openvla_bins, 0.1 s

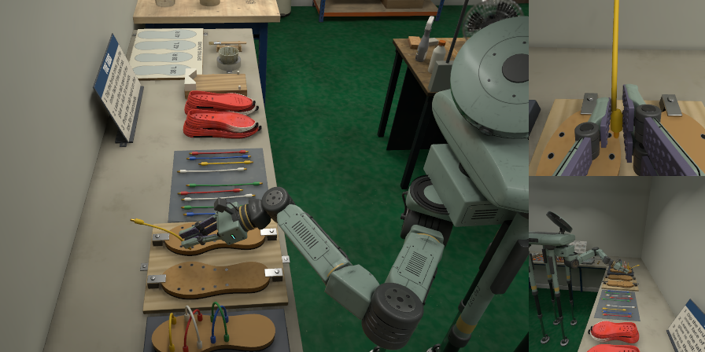R -187 158 1167, -91 36 22, -9 -67 73, 11. Base. Camera 1027, 3 -75 -66

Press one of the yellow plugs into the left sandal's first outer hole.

122 142 118 128 127 129 0 128 128 128
